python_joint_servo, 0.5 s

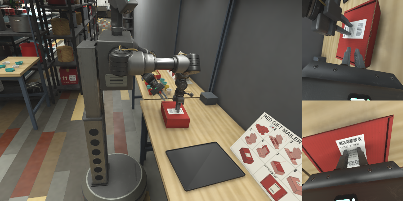R joints 89 -7 -123 84 -57 2 3, 478 5 92, 1 0 -100, -3 -100 0, 28. L joints 59 41 -123 134 34 -59 -14, 402 101 134, 59 -48 -65, -72 3 -69, 13. Torso joints 837. Base. Camera 77 -1100 787, 15 86 -48, 99 -14 6
right.servo_j([1.560, -0.114, -2.144, 1.470, -1.003, 0.038, 0.058])
right.gripper.move(0.028)
left.servo_j([1.022, 0.711, -2.139, 2.334, 0.593, -1.035, -0.237])
left.gripper.move(0.013)
torso.move(0.837)
base.move(0.000, 0.000, 0.000)

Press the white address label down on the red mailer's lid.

right.servo_j([1.573, -0.107, -2.127, 1.548, -1.018, 0.007, 0.116])
left.servo_j([1.556, 0.839, -2.178, 2.362, -0.490, -0.755, 0.923])
left.gripper.move(0.060)
